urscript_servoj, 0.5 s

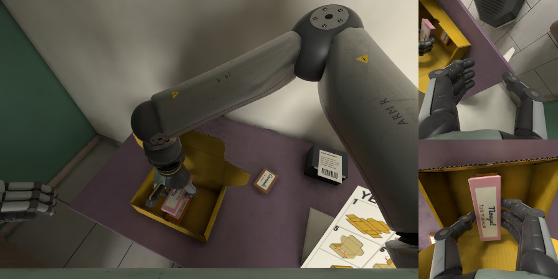R joints 103 -7 -107 107 -69 8 135, 355 96 111, -1 -1 -100, 38 92 -1, 40, tips 0 -29 144, 23 28 146, 0 29 146, -23 29 146. L joints 76 118 -76 134 -70 25 41, 275 416 191, 14 -40 -91, -30 86 -42, 50, tips 0 35 145, 23 -33 147, 0 -33 146, -23 -33 146. Torso joints 718. Base. Head 0 52. Camera 128 4 657, 61 0 -79, 0 -100 0
servoj([1.8042, -0.1205, -1.8758, 1.8607, -1.1965, 0.1361, 2.3603]) # right
rq_move(174) # right
set_thumb([0.000, -0.029, 0.144]) # right
set_index([0.023, 0.028, 0.146]) # right
set_middle([0.000, 0.029, 0.146]) # right
set_ring([-0.023, 0.029, 0.146]) # right
servoj([1.3280, 2.0643, -1.3323, 2.3459, -1.2217, 0.4355, 0.7121]) # left
rq_move(154) # left
set_thumb([0.000, 0.035, 0.145]) # left
set_index([0.023, -0.033, 0.147]) # left
set_middle([0.000, -0.033, 0.146]) # left
set_ring([-0.023, -0.033, 0.146]) # left
set_torso([0.718])
set_base([0.000, 0.000, 0.0000])
set_head([0.0002, 0.9086])

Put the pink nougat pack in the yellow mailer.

servoj([1.7261, -0.1429, -1.9433, 1.8217, -1.1591, 0.0576, 2.3370]) # right
rq_move(204) # right
set_thumb([0.000, -0.016, 0.140]) # right
set_index([0.023, 0.020, 0.144]) # right
set_middle([0.000, 0.020, 0.144]) # right
set_ring([-0.023, 0.020, 0.144]) # right
servoj([1.3277, 2.0639, -1.3328, 2.3444, -1.2214, 0.4359, 0.7112]) # left
rq_move(155) # left
set_middle([0.000, -0.032, 0.147]) # left
set_ring([-0.023, -0.033, 0.147]) # left
set_base([0.000, 0.000, 0.0004])
